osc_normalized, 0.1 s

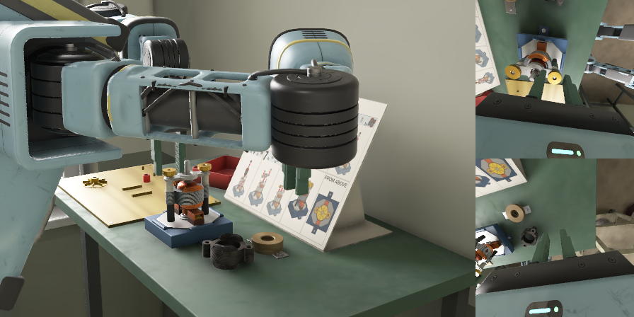R 414 -320 162, 0 0 -100, -12 -99 0, 22. L 357 -30 133, 0 -1 -100, -98 21 0, 33. Base. Camera -297 -1055 500, 60 75 -28, 78 -63 0

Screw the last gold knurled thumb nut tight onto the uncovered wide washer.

[0.000, 0.000, 0.000, 0.000, 0.000, 0.000, 0.60, 0.000, 0.000, 0.000, -0.002, 0.002, 0.335, 0.39, 0.000, 0.000, 0.000]
